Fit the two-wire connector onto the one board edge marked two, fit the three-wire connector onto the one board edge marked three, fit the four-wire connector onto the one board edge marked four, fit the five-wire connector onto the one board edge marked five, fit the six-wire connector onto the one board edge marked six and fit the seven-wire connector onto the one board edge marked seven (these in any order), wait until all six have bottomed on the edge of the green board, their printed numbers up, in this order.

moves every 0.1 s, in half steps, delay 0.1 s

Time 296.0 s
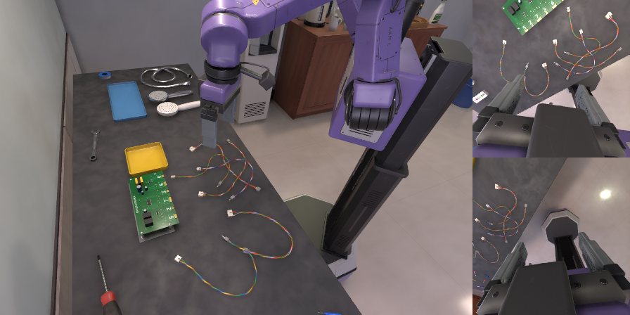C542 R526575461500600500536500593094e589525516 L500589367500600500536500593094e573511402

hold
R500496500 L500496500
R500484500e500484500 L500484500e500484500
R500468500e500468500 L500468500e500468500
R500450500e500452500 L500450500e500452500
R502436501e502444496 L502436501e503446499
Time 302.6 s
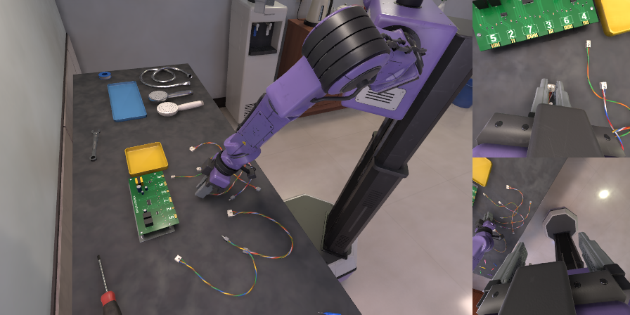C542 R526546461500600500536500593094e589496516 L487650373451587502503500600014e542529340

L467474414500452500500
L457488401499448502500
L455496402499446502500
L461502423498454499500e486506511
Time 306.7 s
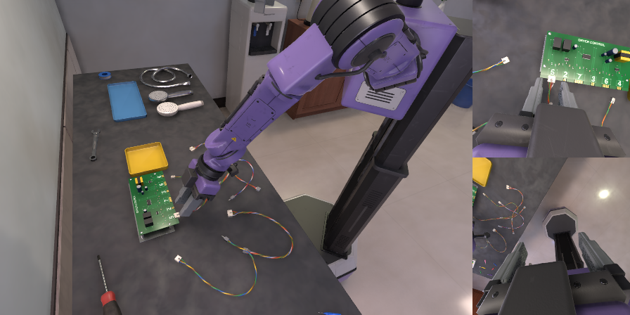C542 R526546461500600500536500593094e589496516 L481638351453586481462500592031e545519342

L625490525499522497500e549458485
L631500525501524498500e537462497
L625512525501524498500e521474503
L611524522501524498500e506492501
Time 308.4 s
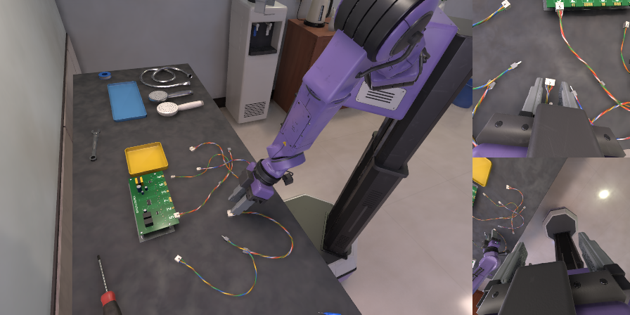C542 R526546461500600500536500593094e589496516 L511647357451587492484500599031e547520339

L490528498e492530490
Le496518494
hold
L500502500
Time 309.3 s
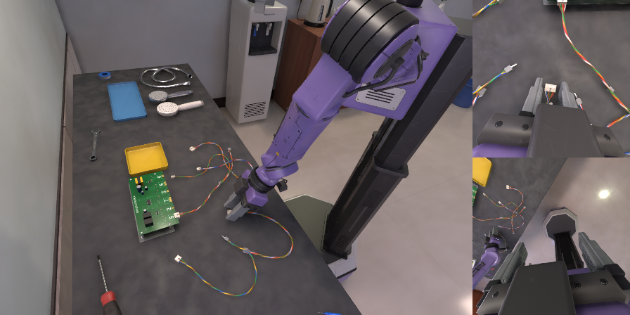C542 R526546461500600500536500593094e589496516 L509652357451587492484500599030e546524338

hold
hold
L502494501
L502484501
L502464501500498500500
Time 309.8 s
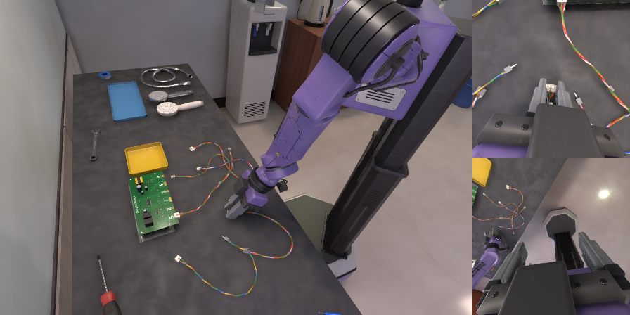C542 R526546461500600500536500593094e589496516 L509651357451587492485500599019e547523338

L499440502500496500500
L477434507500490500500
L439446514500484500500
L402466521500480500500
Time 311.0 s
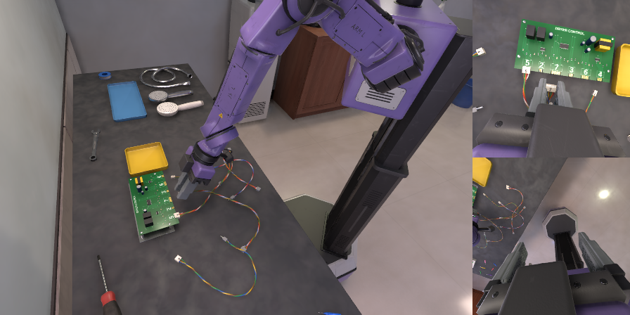C542 R526546461500600500536500593094e589496516 L472643364455587480460500592019e528519373

L493516497500498500500e492518498
hold
L500500500
hold
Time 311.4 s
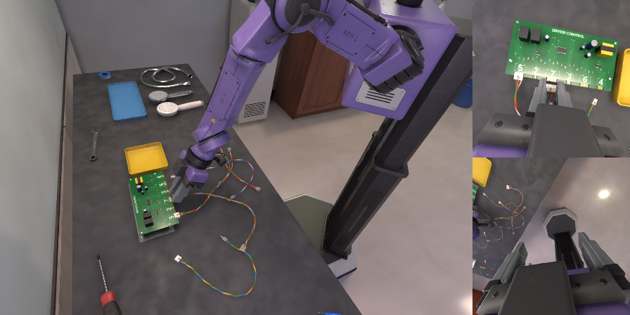C542 R526546461500600500536500593094e589496516 L470646364455587480459500591019e527521372

hold
L498500499498500504500
L495502496497500505500
L493502497497500505500
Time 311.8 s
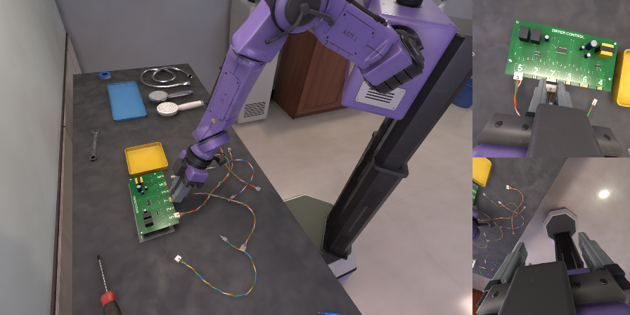C542 R526546461500600500536500593094e589496516 L470646364455587479459500591019e527521372

L491500496
L488500497
L488500497501500503500
L486500496500500504500
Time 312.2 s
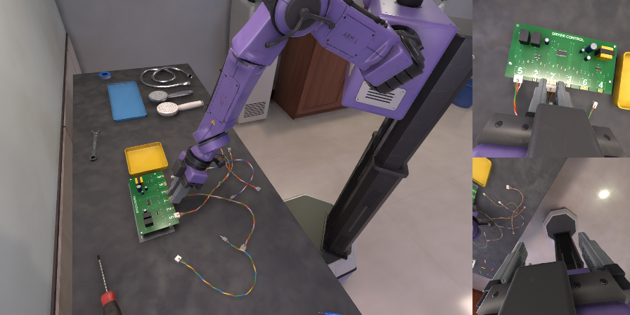C542 R526546461500600500536500593094e589496516 L469646363453586479459500591019e527522371

L485500495
L482502492498502504500
L480502491497500505500
L478502490
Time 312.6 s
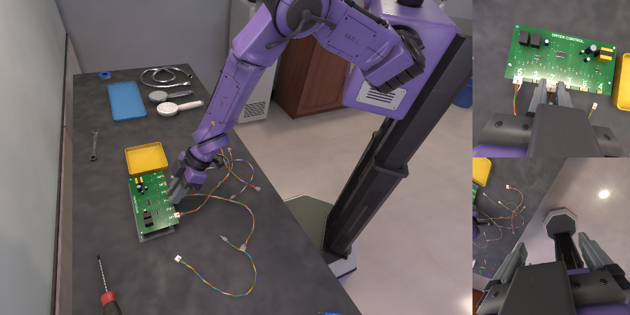C542 R527546461500600500536500593094e589496516 L468646363453586479459500591019e527523370

L474502490
L474502490497500505500
L477502492
L493500497499500502500
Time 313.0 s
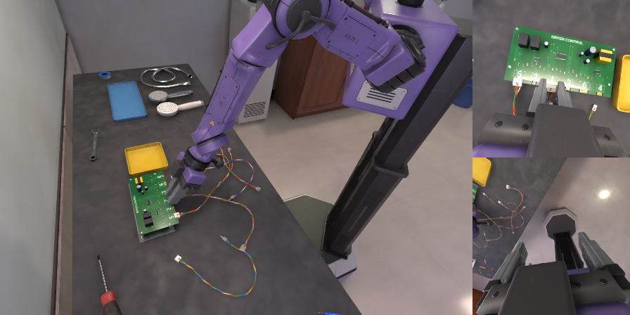C542 R527546461500600500536500593094e589496516 L468646362452585479459500591019e527523371

L502500501500500500500
L505500503501500498500
hold
hold
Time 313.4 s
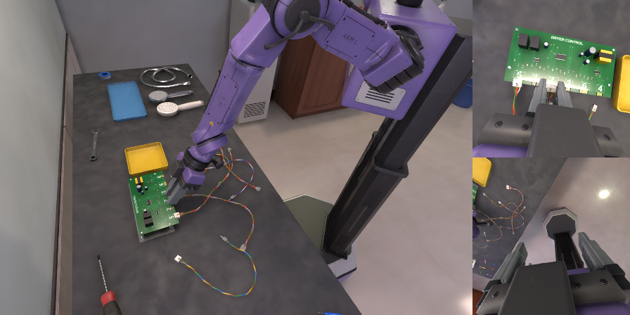C542 R526546461500600500536500593094e589496516 L468646362452585479459500591019e527522371

hold
hold
hold
L500500500500500500500
hold
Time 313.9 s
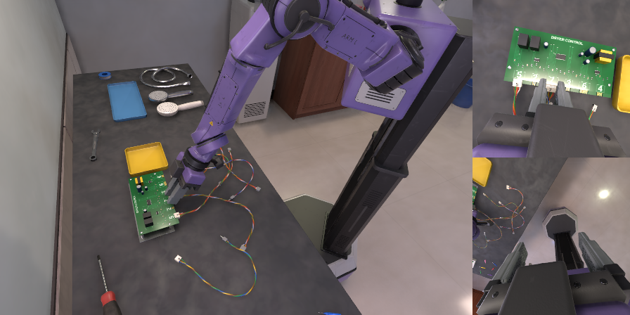C542 R526546461500600500536500593094e589496516 L468646362452585479459500591019e527522371

hold
hold
L502500501500500500515
L502500501500500500506
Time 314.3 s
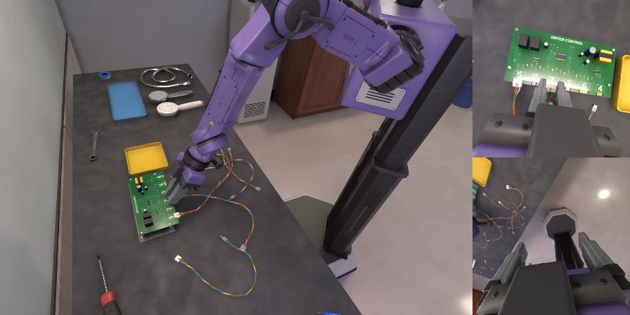C542 R526546461500600500536500593094e589496516 L468646362452585479459500591028e527522371

hold
L500498500
L502494501
L507486503
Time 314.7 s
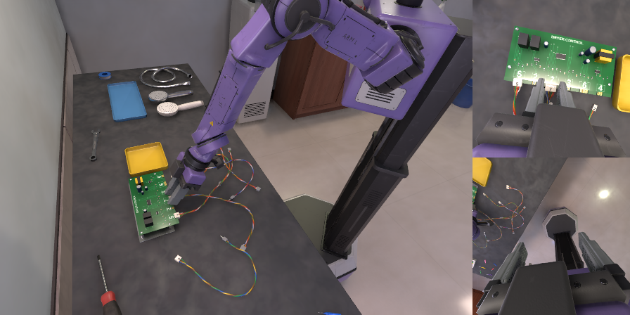C542 R526546461500600500536500593094e589496516 L468646362452585479459500591025e527522371

L512474512501502498493
L514458531501506498500
L512452556501512498500
L505462586501518498500
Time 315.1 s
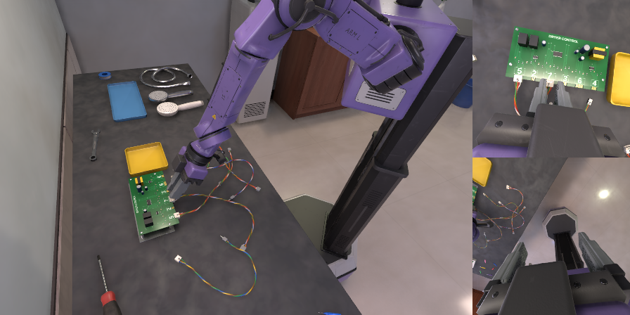C542 R526546461500600500536500593094e589496516 L470641367452586481462500592018e529517373

L495484606501522498500
L489506610499524497500
L490520599499524497500
L492524575501522498500
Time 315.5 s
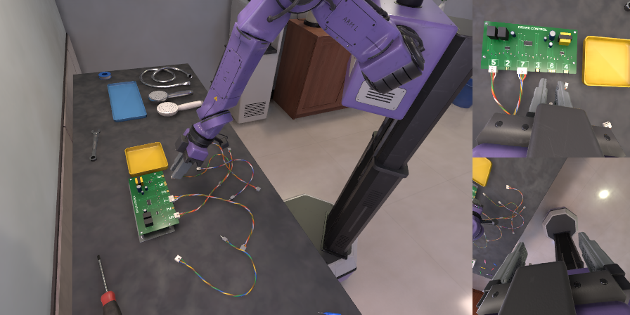C542 R526546461500600500536500593094e589496516 L469639381451586486472500596018e529515381

L495518548501516498500
L497510525
hold
hold
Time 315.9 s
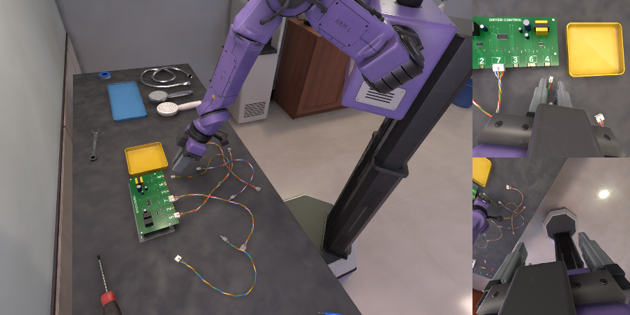C542 R526546461500600500536500593094e589496516 L468642389451587490480500598018e527518386

hold
hold
L493516497500506500500
L487532494501510498500
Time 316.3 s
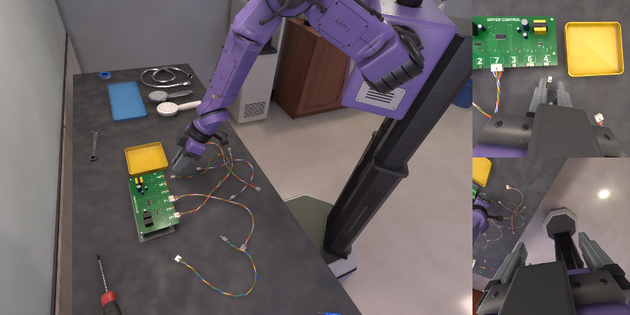C542 R526546461500600500536500593094e589496516 L467642390451587490481500598018e527518386

L483544494501510498500
L483546494
L486538498
L492528498
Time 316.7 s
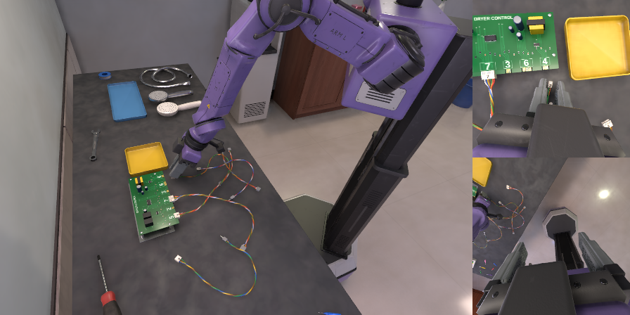C542 R526546461500600500536500593094e589496516 L464650389452587493485500599018e524525383

L496514500
hold
hold
hold
hold
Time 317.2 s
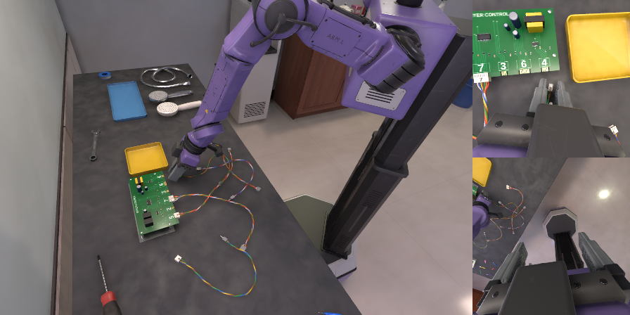C542 R526546461500600500536500593094e589496516 L464652389451587493486500599018e523527383

L498500499
hold
L498500499500502500482
L500500500
hold
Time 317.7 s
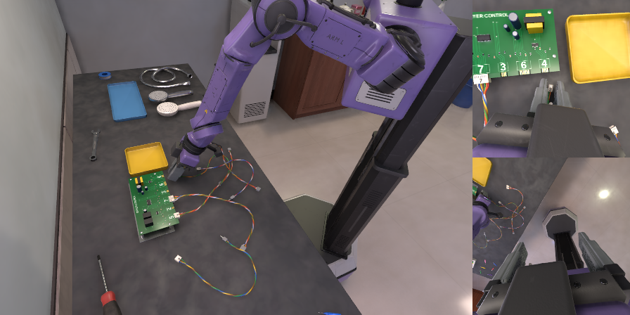C542 R526546461500600500536500593094e589496516 L463652388451587493486500599006e523527383

hold
hold
L504492502
L508482502500498500500
L513462500500496500500
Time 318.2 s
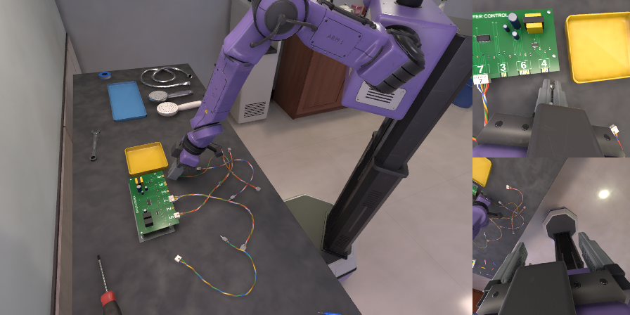C542 R526546461500600500536500593094e589496516 L464651389451587493486500599007e523526383

L520446494500494500500
L528442469500488500500
L533450438500482500500
L533470409500478500500e525468441
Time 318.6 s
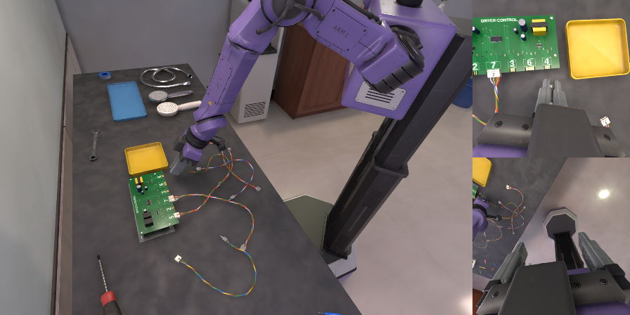C542 R526546461500600500536500593094e589496516 L467643386451587491482500598007e527518381

L531486391500476500500
L529498384500474500500
L526502386500474500500
L519514405497478501500
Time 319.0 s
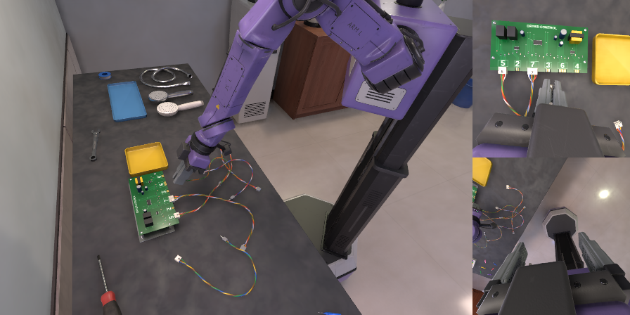C542 R526546461500600500536500593094e589496516 L472640369453587485469499595007e531515370

L510528425497482501500
L501532454
L496530474500492500500
L496520489
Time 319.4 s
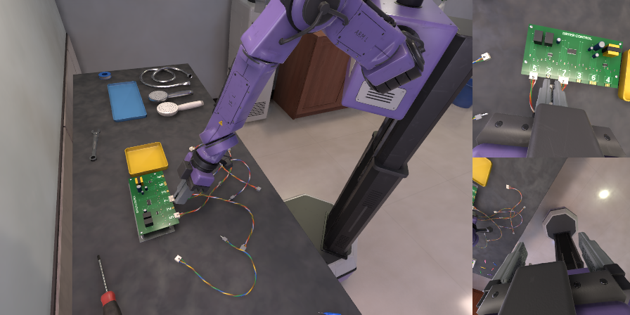C542 R526546461500600500536500593094e589496516 L474644358454587480460500592007e530520365

hold
L500502500500500500500
hold
hold
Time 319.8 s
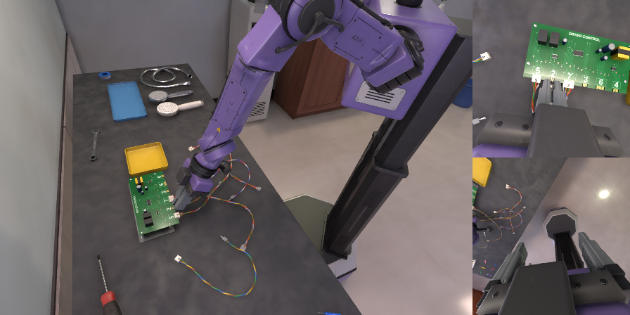C542 R526546461500600500536500593094e589496516 L474646357455587480459500591007e530521364

hold
hold
L496500498497500505500
L494498499495500511500
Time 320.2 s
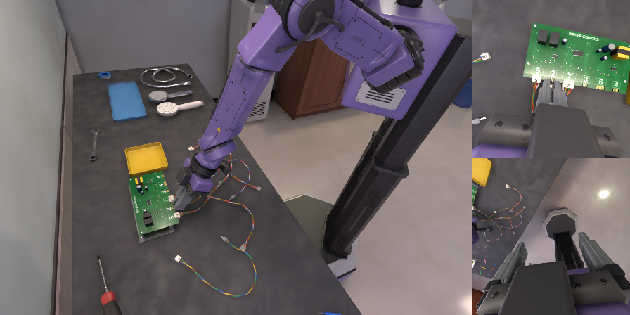C542 R526546461500600500536500593094e589496516 L474646357455587480459500591007e530521364

L492498498495500511500
L491500496
L490500498
L491500496499500502500
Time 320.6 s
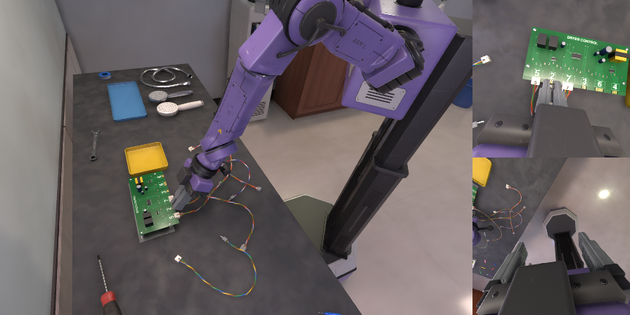C542 R526546461500600500536500593094e589496516 L472646356450584477459500591007e530522362

L488500497
L487502494499500502500
L485502493498500504500
L485502493
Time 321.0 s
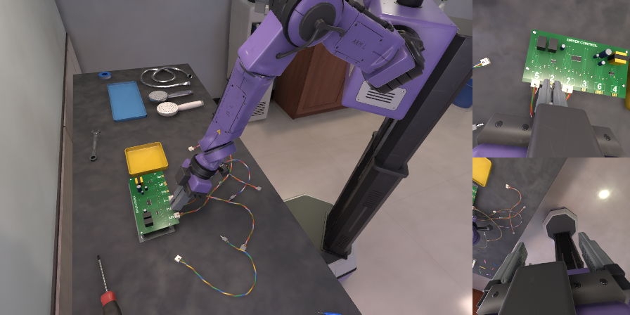C542 R526546461500600500536500593094e589496516 L471646356450584477459500591007e530523362

hold
hold
L496500498500500500500
L500500500
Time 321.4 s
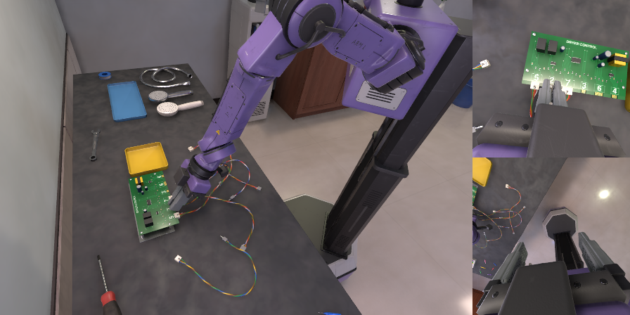C542 R526546461500600500536500593094e589496516 L471646356450583477459500591007e530523362

L502500501501500498500
hold
hold
hold
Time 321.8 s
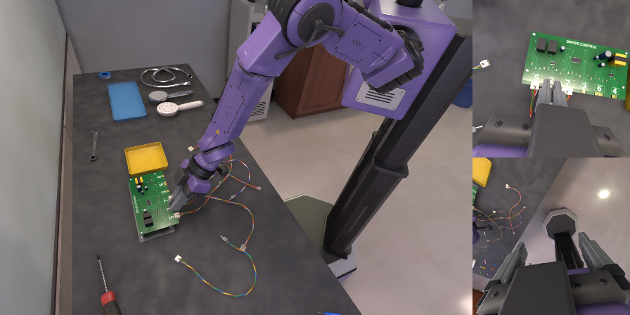C542 R526546461500600500536500593094e589496516 L471646356450584477459500591007e530522363

hold
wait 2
L502500501500500500514
L502500501500500500506
hold
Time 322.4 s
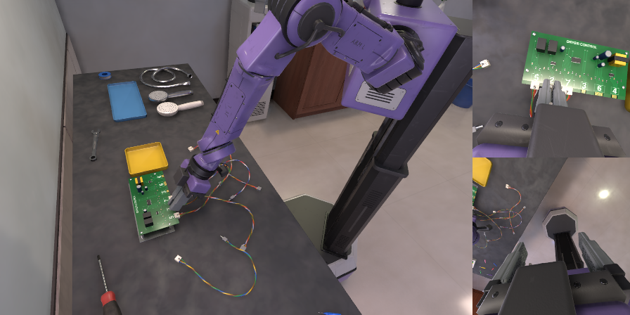C542 R526546461500600500536500593094e589496516 L471646356450584477459500591021e530522362

hold
L502494501
L505484503
L515470511500498500508
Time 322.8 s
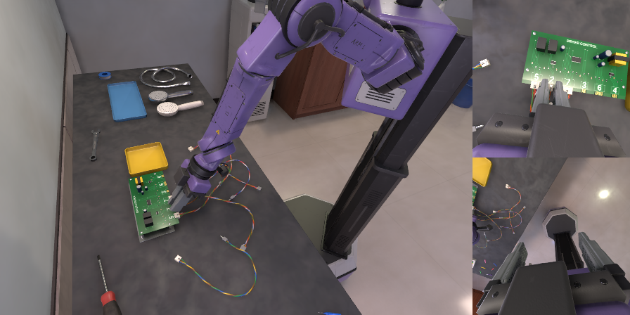C542 R526546461500600500536500593094e589496516 L471646356450584477459500591013e530522363

L527452523500492500500e518452519
L539450544501482498500
L551462570502470496500
L560480589502462496500
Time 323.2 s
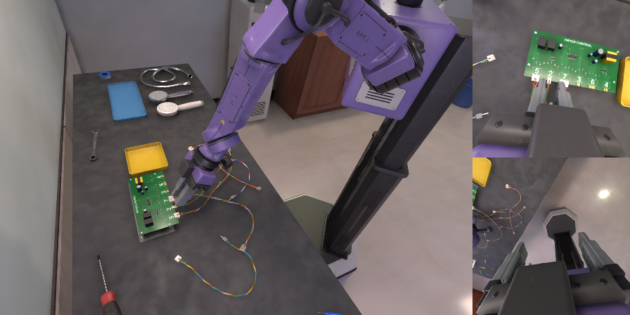C542 R526546461500600500536500593094e589496516 L474640359451584476456500590021e532516365

L564494600502456496500
L562506599503452495500
L557520590504452495500e485514566
L550528574504456495500
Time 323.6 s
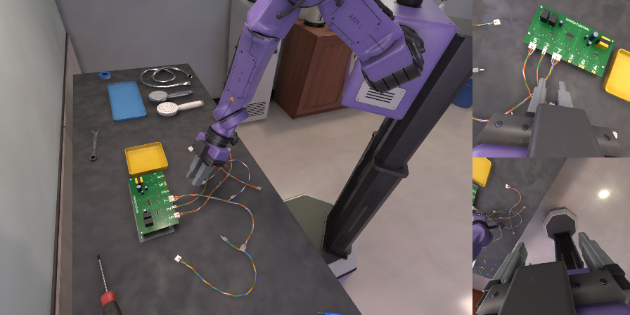C542 R526546461500600500536500593094e589496516 L484638374459585467436500577021e531511380

L537528552503466497500
L523520532502478496500
L512512517501488498500
hold
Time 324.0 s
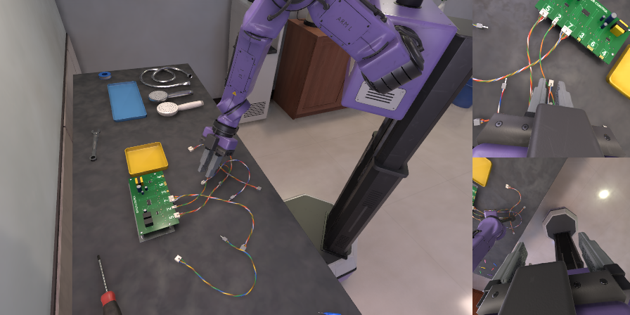C542 R526546461500600500536500593094e589496516 L490642384469586460421500561021e528516387

hold
hold
hold
L494510495490502508500
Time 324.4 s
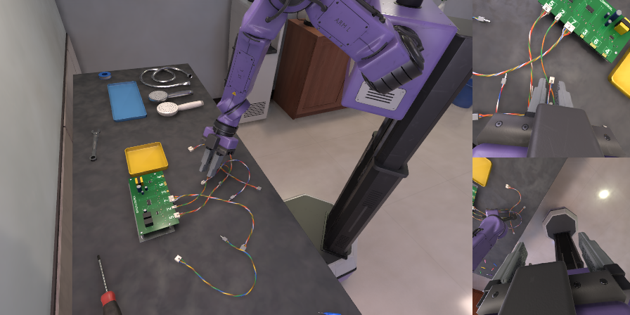C542 R526546461500600500536500593094e589496516 L491642385470586460420500560021e528516387

L487522490483504514500
L485530489483504514500
L487532490
L491528491
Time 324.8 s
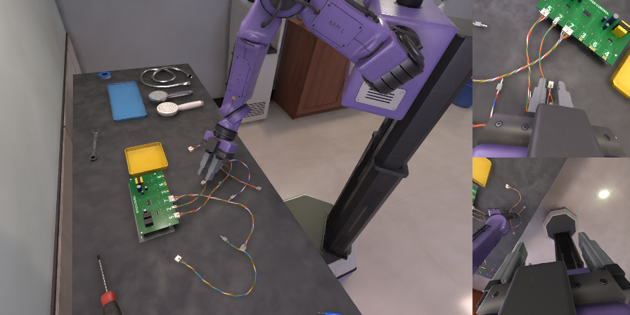C542 R526546461500600500536500593094e589496516 L489646383464581454421500561021e526520392

L493522490
L496514494
hold
hold
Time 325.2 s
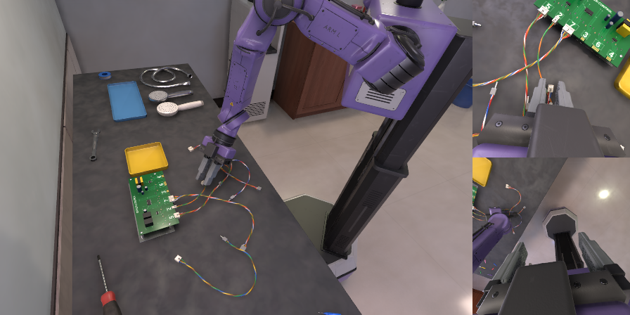C542 R526546461500600500536500593094e589496516 L488649382463580453421500562021e524524394

hold
hold
hold
L500500500500500500479
hold
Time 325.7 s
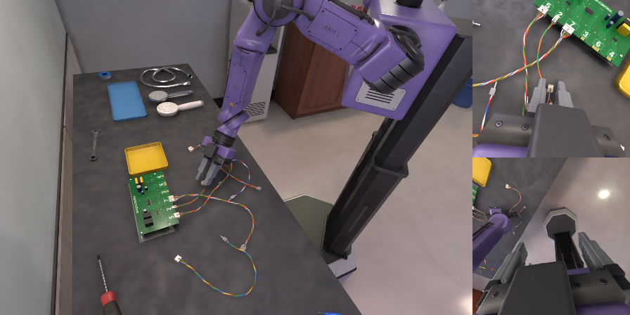C542 R526546461500600500536500593094e589496516 L488649382463580453421500562021e524524394

hold
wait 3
L502492501
L502482501500502500500
L499462502499508497500
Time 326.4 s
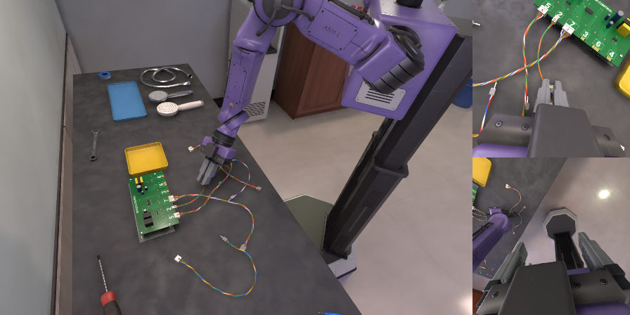C542 R526546461500600500536500593094e589496516 L488649382463580453421500562009e525523393

L489448499500518496500
L464450483500530491500
L438464467501540487500
L416482453502546486500
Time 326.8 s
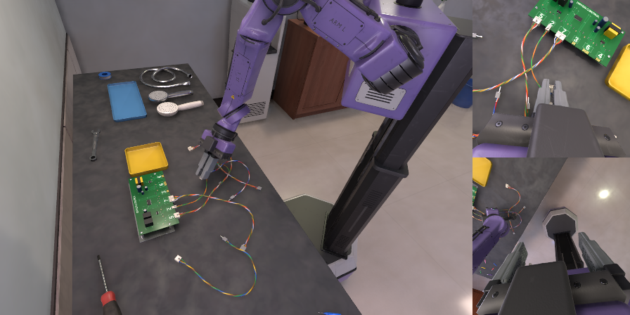C542 R526546461500600500536500593094e589496516 L485642381461582457429502570009e528516390

L409496449502548486500
L417512455501546487500
L434524465501542489500
L457530478501530494500
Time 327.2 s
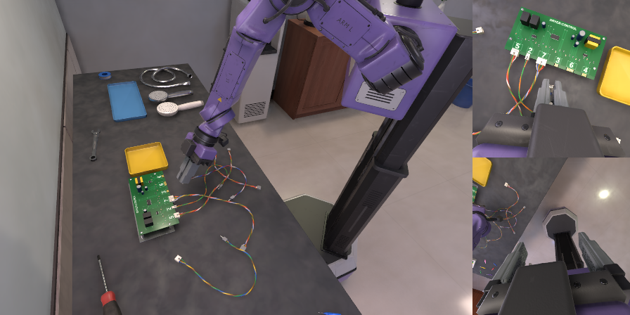C542 R526546461500600500536500593094e589496516 L471642373458585469450506586009e527518383

L475528488502518496500
hold
L495508497
hold
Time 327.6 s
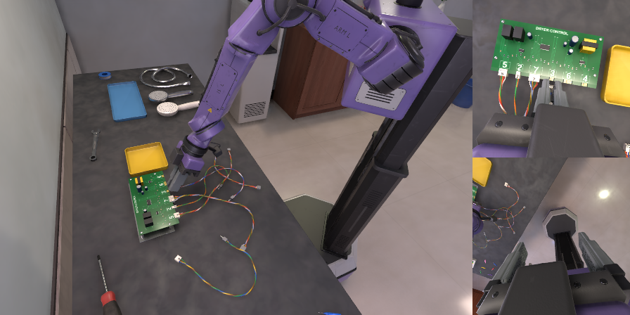C542 R526546461500600500536500593094e589496516 L467646371457587474459507591009e525522381

hold
hold
L498500499499500502500
L495500497
L493500497
